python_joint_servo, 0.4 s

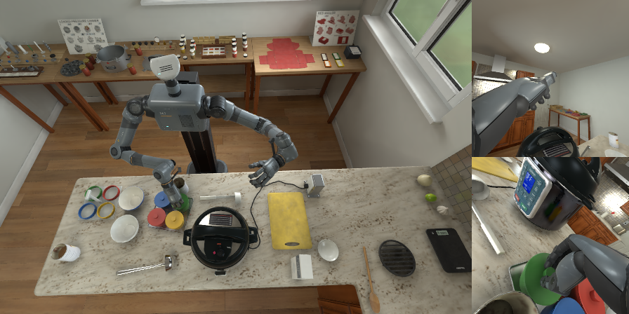R joints 36 36 -58 118 23 -74 47, 502 15 92, 1 0 -100, 87 49 0, 16, tips 17 24 123, 24 55 122, 6 59 122, -13 56 121. L joints -2 59 42 105 130 -61 -6, 501 399 443, 31 -86 -41, -74 5 -67, 0, tips 67 -95 80, 27 -81 105, 6 -85 111, -16 -79 106. Torso joints 781. Base. Camera 899 373 1272, -51 -4 -86, -4 100 -1
right.servo_j([0.623, 0.628, -1.012, 2.065, 0.402, -1.287, 0.825])
right.gripper.move(0.016)
right.move_thumb(0.017, 0.024, 0.123)
right.move_index(0.024, 0.055, 0.122)
right.move_middle(0.006, 0.059, 0.122)
right.move_ring(-0.013, 0.056, 0.121)
left.servo_j([-0.032, 1.030, 0.725, 1.824, 2.263, -1.072, -0.102])
left.gripper.move(0.000)
left.move_thumb(0.067, -0.095, 0.080)
left.move_index(0.027, -0.081, 0.105)
left.move_middle(0.006, -0.085, 0.111)
left.move_ring(-0.016, -0.079, 0.106)
torso.move(0.781)
base.move(0.000, 0.000, 0.000)

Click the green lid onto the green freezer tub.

right.servo_j([0.623, 0.617, -1.032, 2.025, 0.408, -1.278, 0.815])
right.gripper.move(0.001)
right.move_thumb(0.019, 0.046, 0.117)
right.move_index(0.024, 0.051, 0.121)
right.move_middle(0.006, 0.056, 0.122)
left.move_index(0.027, -0.081, 0.104)
left.move_middle(0.006, -0.085, 0.110)
left.move_ring(-0.016, -0.078, 0.106)
torso.move(0.780)
